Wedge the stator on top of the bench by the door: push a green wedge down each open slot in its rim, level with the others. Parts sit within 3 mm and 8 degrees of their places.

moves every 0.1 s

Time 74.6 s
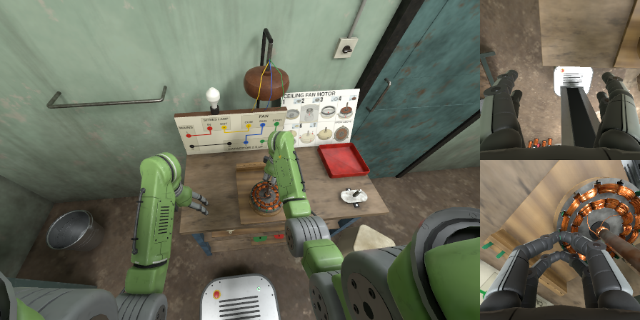C553 R536686363501600500445501416000t519495645i518505645m482504645r482495645e544631286 L451661316500600500599500511126t518574647i518426647m482426647r482574647e450621243

R500501499t500513493i501480489m500480489r500520489
R500499499t500500499i500499500m500499500r500501500
R501498499501500502500t500499500i500501500m500501500r500499500
R501496498502500503500t500499500i500501500m500501500r500499500
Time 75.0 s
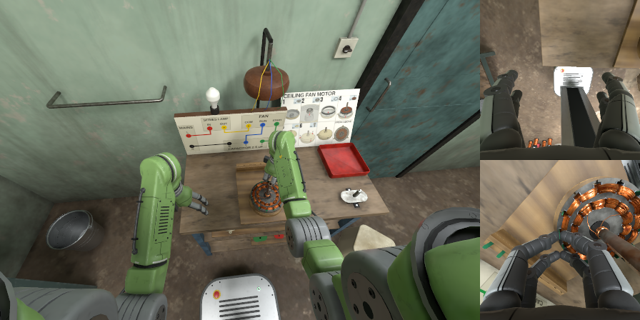C554 R536685363499600501445500416000t519493645i518507646m482506646r482493646e544631286 L451661316500600500599500511126t518574647i518426647m482426647r482574647e450621243

R501490498503500505500t500499499i500501499m500501499r500499499
R501485498504500506500t500498499i500502499m500502499r500498499
R501488498t500495500i500505500m500506500r500496500
Rt500495502i500506501r500495501
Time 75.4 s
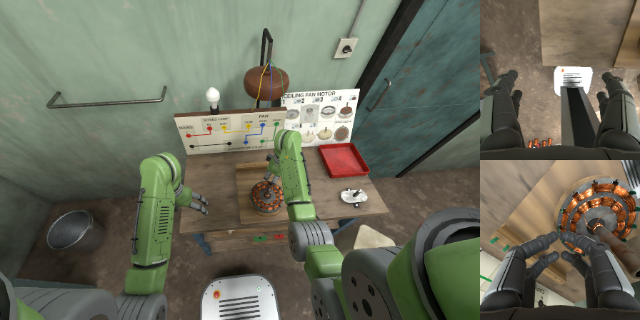C553 R536681363493600505445501416005t519489645i518510646m482510646r482490645e546632284 L451661316500600500599500511126t518574647i518426647m482426647r482574647e450621243

Rm500505501
Rt500498501r500497501
hold
Rm500501500
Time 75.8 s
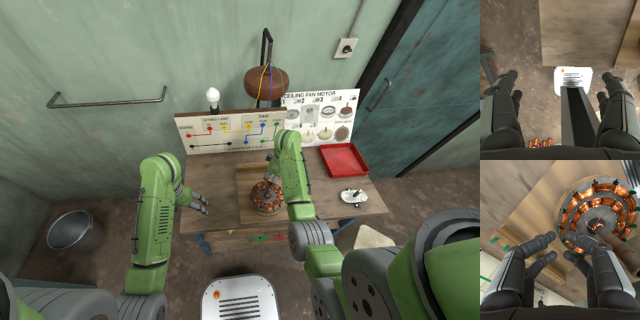C554 R536681362493600505445500416011t519486646i518514646m482513647r482487646e546631283 L451661316500600500599500511126t518574647i518426647m482426647r482574647e450621243

Rt500505500i500496500m500495500r500504500
Rm500495500
Ri500496500m500495500r500505500
Rt500505500i500495500m500495500r500505500
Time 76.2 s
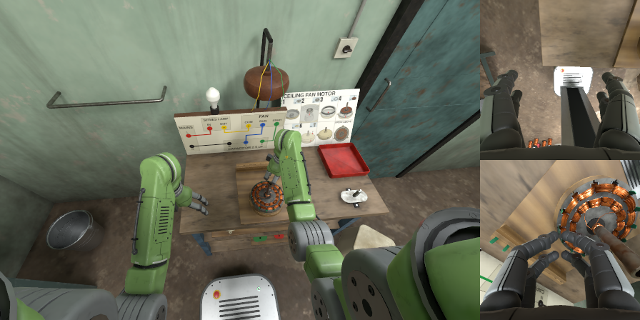C553 R536681362493600505445500416002t519491646i518510646m482509647r482491646e546631284 L451661316500600500599500511126t518574647i518426647m482426647r482574647e450621243

Rm500495500r500504500
Rt500504500i500495500r500504500
R500501500t500503499i500495498m500494498r500506498
R501504501t500513494i500481491m500481490r500519491
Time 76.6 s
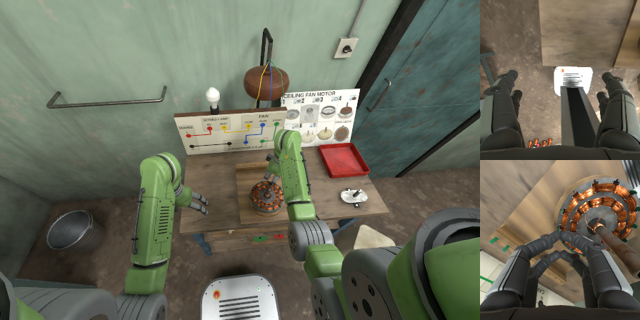C554 R536682363493600505445500416000t519494647i518507647m482506647r482493647e546631284 L451661316500600500599500511126t518574647i518426647m482426647r482574647e450621243

R501504501t500508497i500489495m500488495r500511495
Rt500504499i500495498m500494498r500506498
Rt500504498i500493497m500491496r500509496
R500501499t500505497m500490495
hold
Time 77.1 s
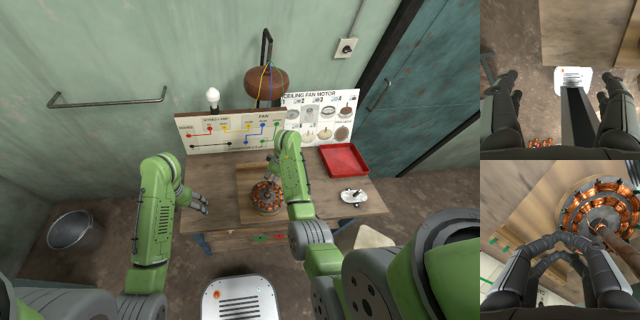C553 R536682363493600505445500416000t519496646i518504646m482505647r482494647e546632284 L451661316500600500599500511126t518574647i518426647m482426647r482574647e450621243

R500503499t500505498r500510496
R501506498m500490496
R501509497
R501512497
R500512498
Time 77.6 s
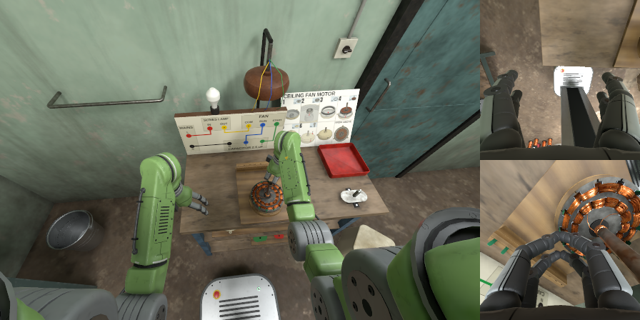C553 R537684363494600505445501416000t519496646i518504645m482506647r482494647e546632284 L451661317500600500599500511126t518574647i518426647m482426647r482574647e450621243

hold
hold
R501504498
hold
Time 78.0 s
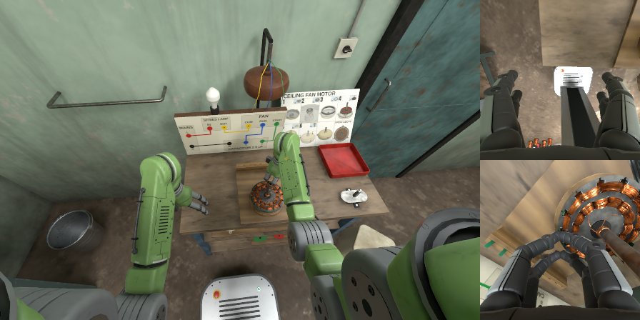C553 R536685363494600505445501416000t519496646i518504645m482506647r482494647e546633284 L451661316500600500599500511126t518574647i518426647m482426647r482574647e450621243

R501506498
R500510498
R500513498
R501513497
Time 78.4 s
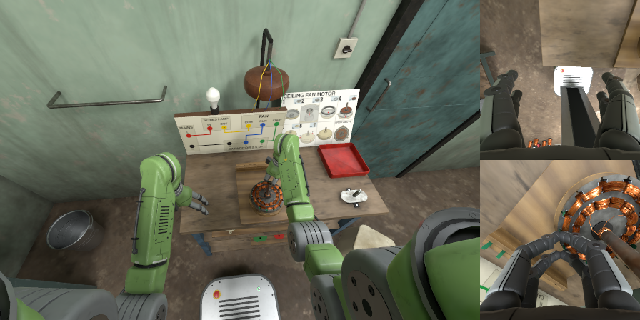C553 R536687363494600505445501416000t519496646i518504645m482506647r482494647e546633284 L451661317500600500599500511126t518574647i518426647m482426647r482574647e450621243

R501513496
hold
hold
hold
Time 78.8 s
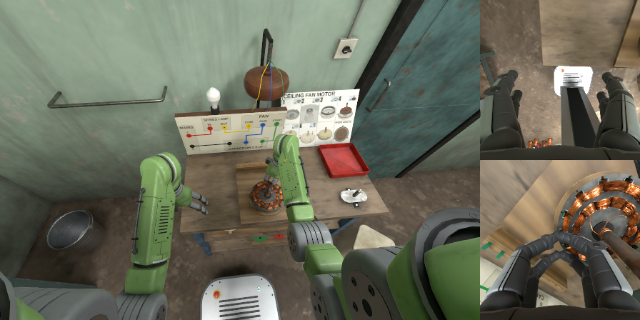C553 R537687364494600506445501416000t519495647i518503644m482505647r482494647e546633285 L451661317500600500599500511126t518574647i518426647m482426647r482574647e450621244

R501505498t500503499i500497500m500495498r500505498
R501498500499499501500t500499500i500499500m500499500r500501500
R501491502499497501500i500501500m500501500r500499500
R501486505500494500500t500498500i500502500m500502500r500498500
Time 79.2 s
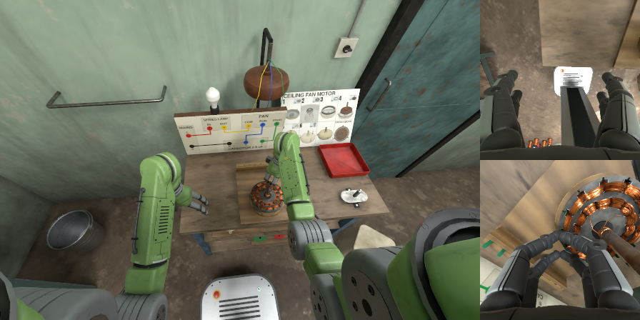C554 R536685364493600504447500415000t519493647i518504645m482507648r482492648e546632284 L451661316500600500599500511126t518574647i518426647m482426647r482574647e450621242

R501485513500490499500t500496500i500505500m500505499r500496499
R501489521500485498500t500493499i500510501m500508499r500493499
R501493529500482498500t500494500
R501498531499482498500i500505502r500496500
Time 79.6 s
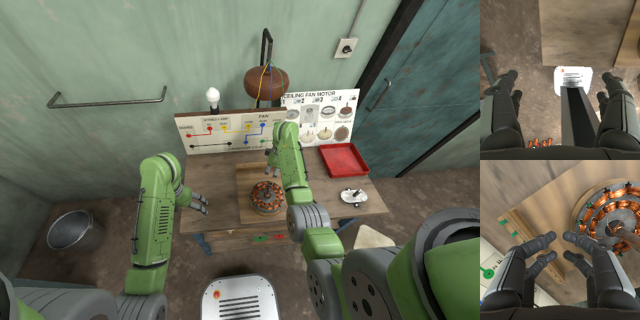C553 R537682374495600502467500406010t519487647i518513645m482514646r482486647e545627294 L451661316500600500599500511126t518574647i518426647m482426647r482574647e450621243

R500500531499482498500i500502501m500502500
R499500530500482499500t500499500
R498501529501481499500
R497503527501482498500
